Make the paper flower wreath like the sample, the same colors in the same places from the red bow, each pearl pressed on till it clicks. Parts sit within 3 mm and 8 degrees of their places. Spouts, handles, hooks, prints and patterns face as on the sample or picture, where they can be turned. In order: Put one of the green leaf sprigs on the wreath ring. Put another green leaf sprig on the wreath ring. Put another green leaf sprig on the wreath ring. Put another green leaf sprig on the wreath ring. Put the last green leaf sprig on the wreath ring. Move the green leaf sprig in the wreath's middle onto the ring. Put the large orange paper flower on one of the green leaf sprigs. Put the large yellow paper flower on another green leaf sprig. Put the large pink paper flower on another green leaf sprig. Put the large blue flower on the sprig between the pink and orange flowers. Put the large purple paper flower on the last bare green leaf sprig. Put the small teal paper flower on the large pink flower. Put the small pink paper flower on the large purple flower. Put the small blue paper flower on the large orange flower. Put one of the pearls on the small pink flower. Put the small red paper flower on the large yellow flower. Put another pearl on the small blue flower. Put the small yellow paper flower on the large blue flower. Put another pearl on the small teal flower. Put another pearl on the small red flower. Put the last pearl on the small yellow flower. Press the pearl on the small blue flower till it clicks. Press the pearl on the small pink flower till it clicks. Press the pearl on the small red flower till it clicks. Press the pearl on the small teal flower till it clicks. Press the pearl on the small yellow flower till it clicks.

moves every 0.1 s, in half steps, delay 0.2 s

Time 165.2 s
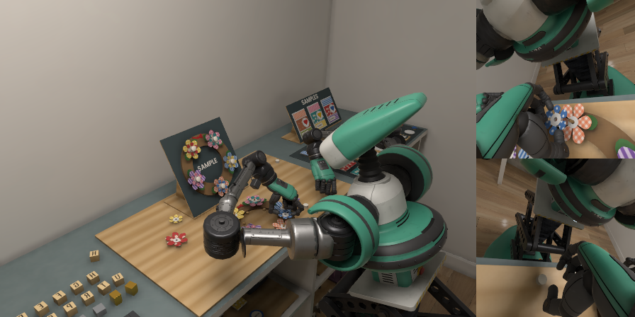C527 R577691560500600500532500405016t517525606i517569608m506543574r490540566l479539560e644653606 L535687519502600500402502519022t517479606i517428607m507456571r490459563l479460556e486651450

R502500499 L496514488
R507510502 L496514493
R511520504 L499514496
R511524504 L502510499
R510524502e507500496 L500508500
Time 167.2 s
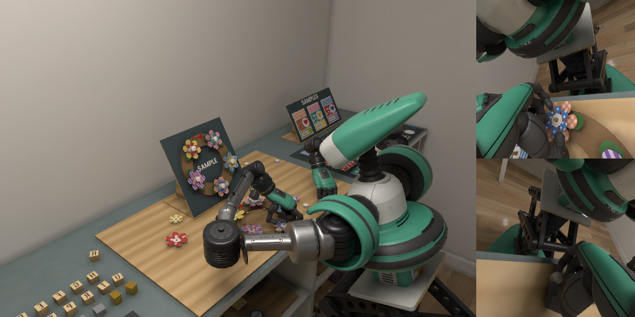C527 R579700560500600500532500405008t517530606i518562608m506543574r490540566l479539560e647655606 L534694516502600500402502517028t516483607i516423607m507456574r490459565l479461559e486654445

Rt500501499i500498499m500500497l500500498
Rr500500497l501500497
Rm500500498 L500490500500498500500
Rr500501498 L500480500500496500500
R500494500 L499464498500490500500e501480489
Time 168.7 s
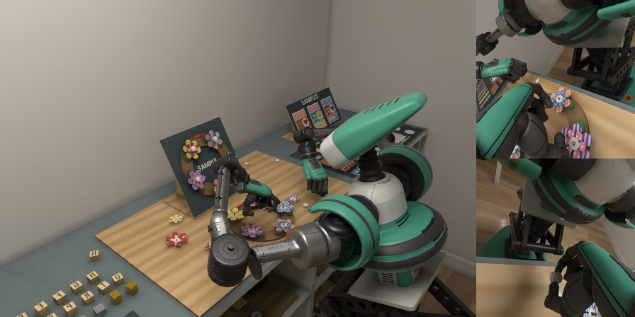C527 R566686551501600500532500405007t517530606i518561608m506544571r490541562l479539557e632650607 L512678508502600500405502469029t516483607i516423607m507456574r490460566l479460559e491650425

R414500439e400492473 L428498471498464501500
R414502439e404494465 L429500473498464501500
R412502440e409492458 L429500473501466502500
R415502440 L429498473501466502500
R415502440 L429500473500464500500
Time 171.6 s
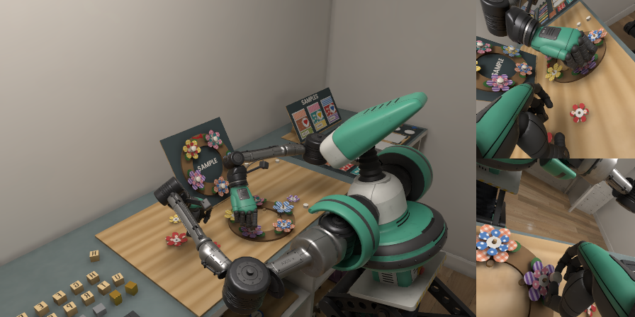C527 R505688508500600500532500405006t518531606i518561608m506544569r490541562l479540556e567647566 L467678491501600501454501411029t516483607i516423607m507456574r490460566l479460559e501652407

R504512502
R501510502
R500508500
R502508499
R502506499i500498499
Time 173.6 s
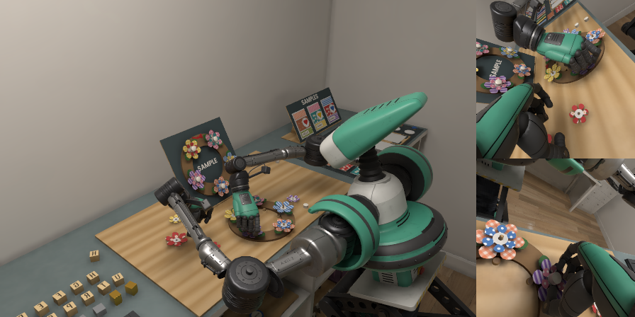C527 R506692508500600500532500405018t517523607i517570607m506543574r490540566l479539559e568649568 L468679492501600501450501413029t516483607i516422607m507456574r490460566l479460559e500652407

R520462512t500501500i500499500m500500501r499500500l500500501e514478520 L517528515500526500500
R540466524t500502500i500498500m500500499r500500499l500500499e527478543 L518532516500528500500
R562476535m500500498r500501498l500500498e545486564 L519532513500528500500
R579486546t500499500i500500501m500500501r500500501l500500501e560496577 L514526511500524500500
R591490552t500499500l500500501e573498580 L512518508502520499500
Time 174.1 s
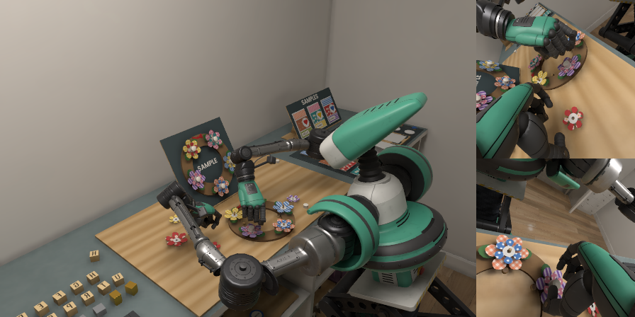C527 R514684513500600500532500405015t517526606i517568607m506543573r490540565l479539558e574645577 L472687495501600501431501428029t516483607i516422607m507456574r490460566l479460559e497654412

R595498554i500501500m500500502r500500502e576506575 L509514505500514500500
R597500555e581508568 L504508502500508500500
R595502557e589508562 L501504502
R594502555e593508554
R594508552e592510544
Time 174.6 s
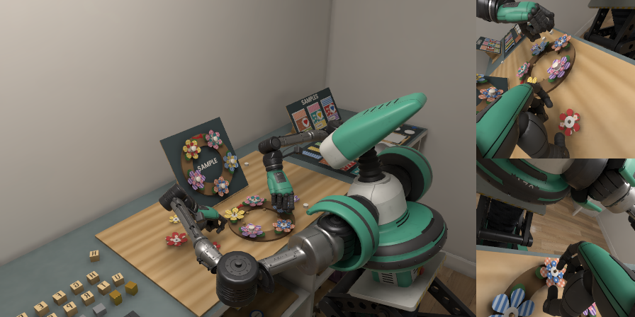C527 R539683528500600500532500405017t517525606i517569607m506543575r490540566l479539560e596646597 L474691497502600501423502436029t516483607i516422607m507456574r490460566l479460559e496654414

R590514550e594514537
R575520545e583516526
R556526534e565516517
R534526519
R515520509
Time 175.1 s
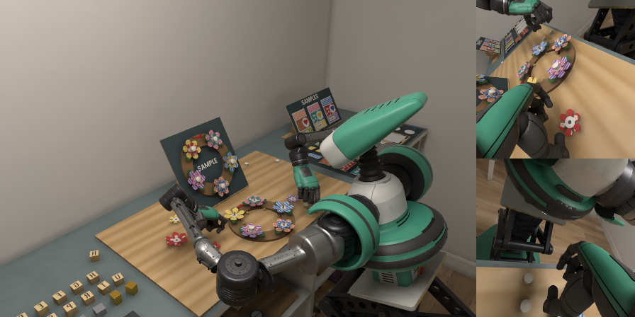C527 R560687540500600500532500405017t517525606i517569607m506543575r490540566l479539560e616648605 L474691497502600501423502436029t516483607i516422607m507456574r490460566l479460559e496654414

R504512502
hold
hold
hold
R507510502 L503510495
R511520504 L508520491
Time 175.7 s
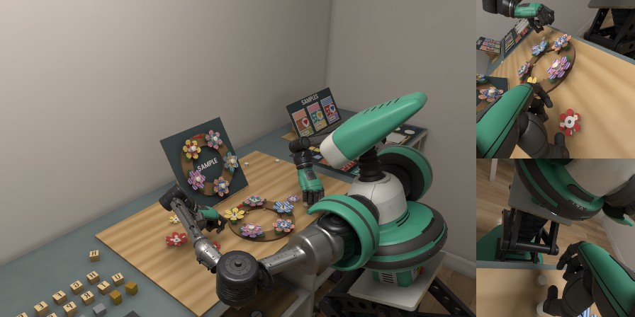C527 R563691541500600500532500405017t517525606i517569607m506543575r490540566l479539560e622651606 L474691497502600501423502436029t516483607i516422607m507456574r490460566l479460559e496654414

R511524504 L509522492
R508524504 L505522493
R506524501 L502524496
R503524500 L502526499
R500520500 L500520500
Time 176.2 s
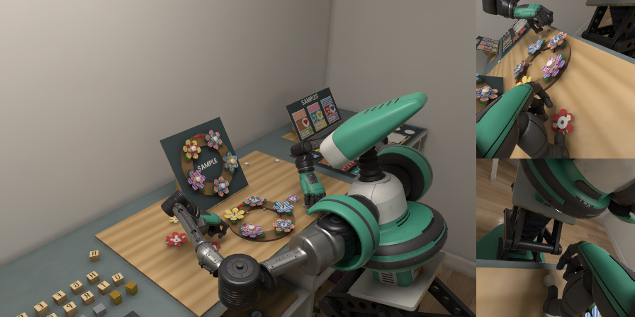C527 R565696542501600500532500405017t517525606i517569607m506543575r490540566l479539560e625654606 L475696495502600501423502436029t516483607i516422607m507456574r490460566l479460559e497655412

R500514500t500503500i500497500 L500512500t500496499i500503500
Rt500505500i500495500 L500506500t501494499i501505500
hold
Ri500495500 Li501505500
Ri501495500 Lt500502500i500501500
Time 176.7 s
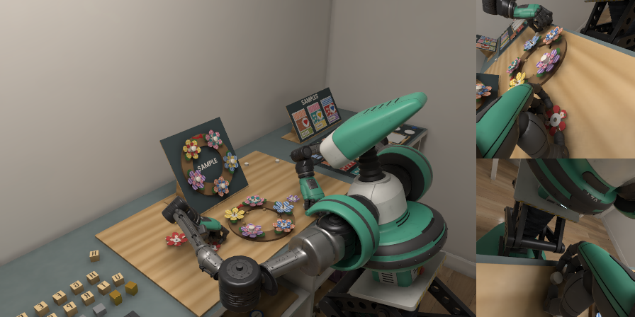C527 R565700542500600500532500405013t517527606i517567607m506543575r490540566l479539560e625655606 L475700495502600501423502436025t516481606i516424608m507456574r490460566l479460559e497655411

Rt501501500i501495500 Lt500501500m500500498r500500498l500500499
Rt501502500i501495500 Lm500500497l500500498
Rt500499500i500499500 Lt500499500i500501500r500500497
Rt500500499i500500499m500500498r500500498l500500499 Lm500500498r500499498
Rm500500497r500500497l500500498 Lt500499500
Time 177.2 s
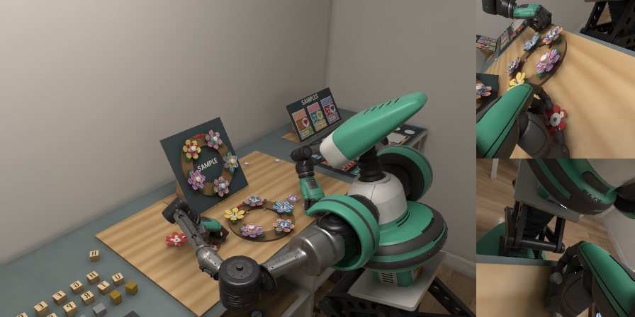C527 R565700542500600500532500405007t518530607i518560608m506543574r490540566l479539560e625655606 L475700495502600501423502436024t517480606i517426608m507456572r490460564l478460558e497655411

Rt500503499i500498499 Lt500498500i500502500l501500499
R500494500m500500498l501501498
R500484500r500501499 Li500502499m500500499
R500468500t500501500m500500499e497482500 L500494500
R500456500e497476500 L500486500
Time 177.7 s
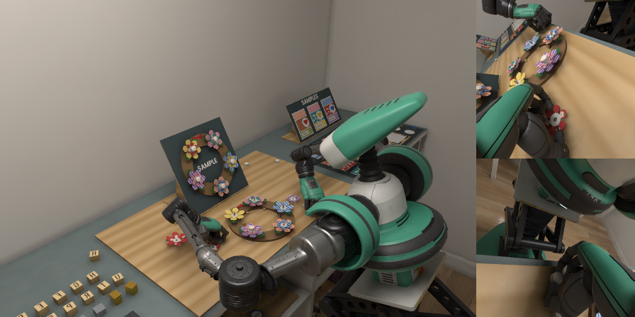C527 R565699542500600500532500405006t518531606i518561608m506543571r490540563l479540557e625655607 L475700495502600501423502436023t516480606i516427608m507456571r490459563l479460557e497655411

R502460499 L502474499500496500500
R502472499 L503464500500490500500
R502486499 L503464503500478500500
L505468509500466500500
L508470519500456500500
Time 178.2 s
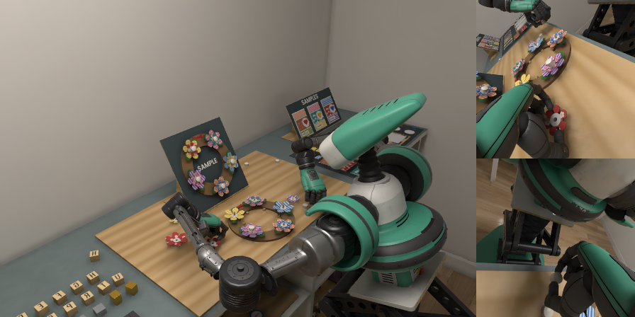C527 R565691542500600500532500405006t518531606i518561608m506543571r490541563l479540557e624651606 L476694495502600501427502432023t516480607i517427607m507456570r490459563l479460556e498655410

L511472527500448500500
L515476534500444500500
R500498500 L517484540501444502500
L517490543501444502500
L518494542500444500500
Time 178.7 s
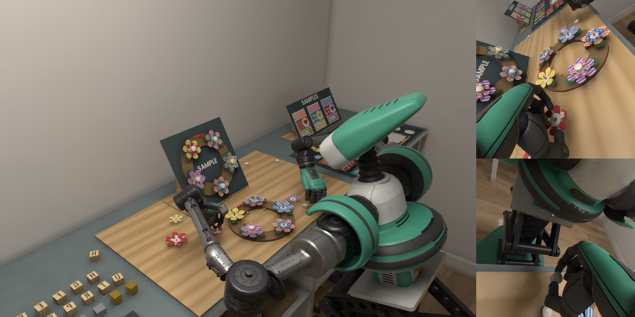C527 R565690542500600500532500405006t518531606i518561608m506543571r490541563l479540557e624651606 L478687502501600501465501406023t516480607i517427607m507456570r490459563l479460556e501654405

R500500500 L518496542502444499500
L518498542502444499500e490492510
L518500542500444500500e484490521
L518498542500442500500e478490530
L517502543500442500500
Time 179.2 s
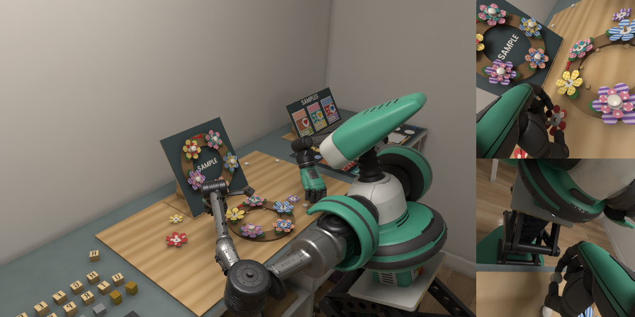C527 R565690542500600500532500405006t518531606i518561608m506543571r490541563l479540557e624650606 L483686513500600501512501401023t516480607i517427607m507456570r490459563l479460556e501653406

L517500543501444502500
L518502542500444500500
L517498540502446499500
L513498535501454502500
L511500527500464500500e480486555
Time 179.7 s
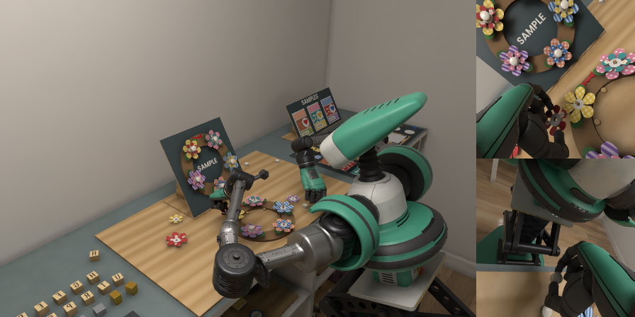C527 R565690542500600500532500405006t518531606i518561608m506543571r490541563l479540557e624650606 L488686524499600501560501420023t516480607i517427607m507456570r490459563l479460556e493651419

L507500518500476500500
L503498510500486500500
L504498505500494500500
hold
hold
